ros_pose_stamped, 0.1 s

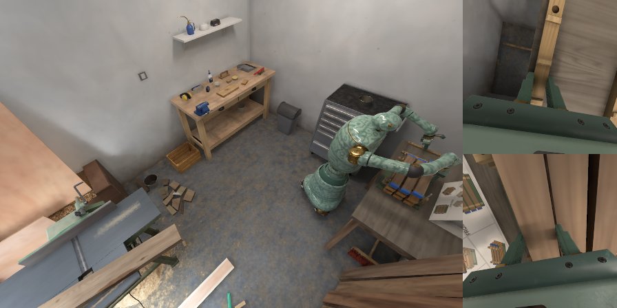R 531 42 979, -1 0 -100, -100 1 1, 55. L 486 557 838, 37 0 -93, -1 -100 0, 23. Base. Camera 156 -1453 2236, -51 41 -75, 69 72 -8
right_pose: {position: {x: 0.5314, y: 0.0418, z: 0.9793}, orientation: {x: 0.704, y: -0.710, z: -0.002, w: 0.002}}
right_gripper: {position: 0.0545}
left_pose: {position: {x: 0.4860, y: 0.5574, z: 0.8382}, orientation: {x: 0.982, y: -0.005, z: 0.188, w: 0.001}}
left_gripper: {position: 0.0229}
base: {forward: 0.0000, left: 0.0000, turn_left: 0.000}

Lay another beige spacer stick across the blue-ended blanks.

right_pose: {position: {x: 0.5388, y: 0.0407, z: 0.9641}, orientation: {x: 0.704, y: -0.710, z: 0.000, w: -0.001}}
right_gripper: {position: 0.0441}
left_pose: {position: {x: 0.4854, y: 0.5573, z: 0.8383}, orientation: {x: 0.982, y: -0.005, z: 0.189, w: 0.001}}
left_gripper: {position: 0.0000}
base: {forward: -0.0001, left: 0.0000, turn_left: 0.000}
